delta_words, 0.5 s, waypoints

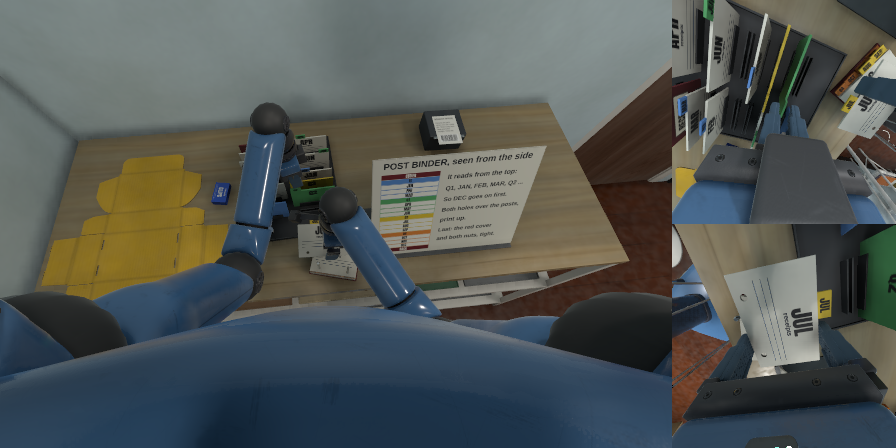R -16 755 293, -9 99 8, -8 -8 99, 89. L -109 708 446, 12 99 0, 30 -3 -95, 15. Base. Head 0 66. Camera 855, 0 91 41, 100 0 0

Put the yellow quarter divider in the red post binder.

R right 1 down 3 near 4 tipnear 5 cw 14 tipright 5 close 10 L right 2 down 12 away 26 cw 9 tipleft 7 B500500500
